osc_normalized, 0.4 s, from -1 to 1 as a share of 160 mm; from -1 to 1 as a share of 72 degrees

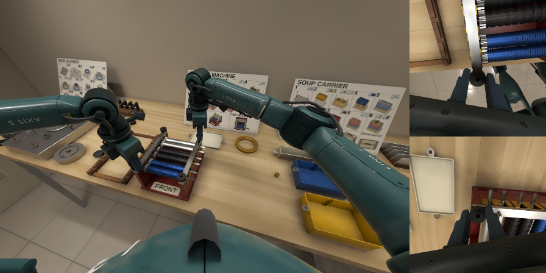R 520 20 138, -1 1 -100, -100 -7 1, 26. L 374 221 138, 0 0 -100, -56 -83 0, 26. Base. Head 0 42. Camera 112 0 494, 74 0 -67, 0 -100 0

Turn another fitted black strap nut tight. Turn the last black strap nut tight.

[-0.001, -0.002, 0.000, -0.001, 0.000, -0.098, 0.28, 0.000, 0.001, 0.005, 0.000, 0.001, -0.097, 0.28, 0.000, 0.000, 0.000, 0.000, 0.000]
